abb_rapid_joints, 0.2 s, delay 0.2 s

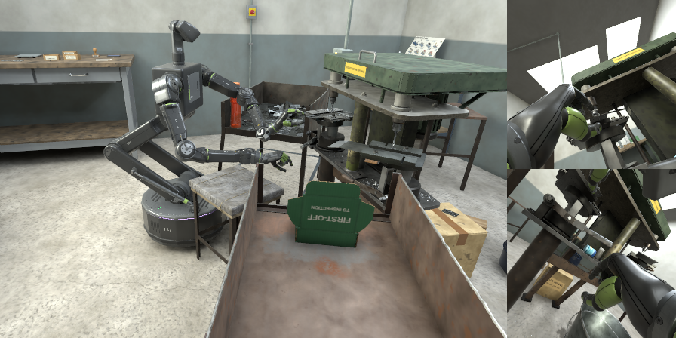R joints 23 24 -40 77 -61 -18 96, 639 -156 573, 73 13 -68, 66 12 74, 16, tips 15 25 124, 15 69 125, 6 44 75, -10 40 66, -21 39 60. L joints 72 -3 -116 51 -44 -89 130, 683 -23 794, 100 8 0, 0 1 -100, 16, tips 15 -25 125, 15 -69 126, 6 -44 74, -10 -41 66, -22 -39 60. Torso joints 189. Base. Camera 763 -1695 1253, -17 89 -41, 98 20 2
T_ROB_R: MoveAbsJ [23.4,24.0,-39.6,76.8,-61.3,-18.3,96.0], vmax, fine, tool0;
T_ROB_R: g_MoveTo 16.4;
T_ROB_R: Set_thumb [15.2,24.9,124.3];
T_ROB_R: Set_index [15.1,68.8,125.3];
T_ROB_R: Set_middle [6.2,43.9,74.5];
T_ROB_R: Set_ring [-9.8,40.1,65.8];
T_ROB_R: Set_little [-21.5,39.0,59.9];
T_ROB_L: MoveAbsJ [71.7,-3.5,-116.3,50.6,-44.3,-89.3,130.0], vmax, fine, tool0;
T_ROB_L: g_MoveTo 16.3;
T_ROB_L: Set_thumb [14.9,-24.8,124.6];
T_ROB_L: Set_index [15.2,-68.7,125.6];
T_ROB_L: Set_middle [6.3,-43.6,74.1];
T_ROB_L: Set_ring [-9.7,-40.5,66.4];
T_ROB_L: Set_little [-21.5,-39.3,60.0];
Set_torso [189.3];
Set_base [0.0,0.0,0.0];

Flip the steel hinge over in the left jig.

T_ROB_R: MoveAbsJ [23.4,24.0,-39.6,76.8,-61.4,-18.2,96.1], vmax, fine, tool0;
T_ROB_R: g_MoveTo 16.6;
T_ROB_R: Set_thumb [15.2,24.8,124.3];
T_ROB_R: Set_index [15.6,69.3,125.3];
T_ROB_R: Set_middle [6.1,43.9,74.8];
T_ROB_R: Set_ring [-9.9,40.1,65.6];
T_ROB_R: Set_little [-21.4,39.0,60.3];
T_ROB_L: MoveAbsJ [69.8,-3.2,-112.0,46.1,-48.6,-85.0,131.5], vmax, fine, tool0;
T_ROB_L: g_MoveTo 16.0;
T_ROB_L: Set_thumb [14.8,-24.7,124.6];
T_ROB_L: Set_index [14.4,-68.6,125.2];
T_ROB_L: Set_middle [6.2,-43.5,74.0];
T_ROB_L: Set_little [-21.2,-38.5,59.3];
Set_base [0.1,0.0,0.0];
